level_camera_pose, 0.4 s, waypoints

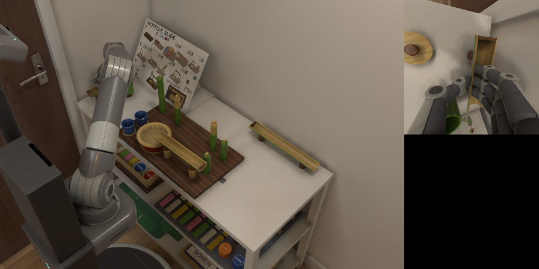R -448 1317 1607, -28 91 29, -64 -41 65, 0, tips 0 -12 175, 30 11 178, 0 9 177, -30 8 177. Base. Camera 1371, 0 71 70, 100 0 0
R388829652472591529436459565000t500500500i500500500m500500500r500500500 B500500500

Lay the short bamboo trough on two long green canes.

R388822652472591529436459565000t500519491i500489495m500490496r500490496
